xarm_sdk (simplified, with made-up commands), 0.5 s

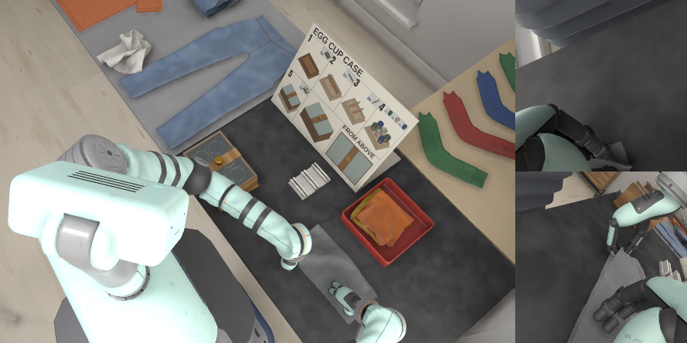R 375 -193 14, 0 4 -100, 1 100 4, 44, tips 12 13 104, 18 69 105, 3 69 105. L 360 -8 16, 57 29 -77, 62 47 63, 0, tips 13 -37 103, 18 -45 104, 3 -46 104. Base. Camera 87 -229 1228, 24 36 -90, 82 -57 0
right.set_servo_cartesian([375.2, -192.6, 14.2, 177.9, 0.2, 179.4])
right.set_gripper_position(462)
right.move_thumb(12.4, 12.6, 104.2)
right.move_index(17.7, 69.2, 105.3)
right.move_middle(3.2, 68.9, 105.5)
left.set_servo_cartesian([359.8, -8.4, 15.8, 140.4, 4.9, 123.2])
left.set_gripper_position(0)
left.move_thumb(12.7, -37.3, 102.6)
left.move_index(17.8, -45.5, 104.5)
left.move_middle(3.1, -45.6, 104.4)
base.move(0.0, 0.0, 0.0)

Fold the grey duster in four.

right.set_servo_cartesian([373.5, -199.0, 12.6, 177.7, 0.1, 179.4])
right.set_gripper_position(495)
right.move_thumb(13.6, 9.0, 105.2)
right.move_index(17.6, 69.6, 105.7)
right.move_middle(3.2, 69.1, 105.5)
left.set_servo_cartesian([359.9, -8.4, 15.3, 140.4, 4.9, 123.2])
left.move_thumb(14.5, -49.5, 97.1)
left.move_index(17.2, -37.3, 101.3)
left.move_middle(3.6, -42.1, 102.4)
base.move(0.0, 0.2, 0.0)
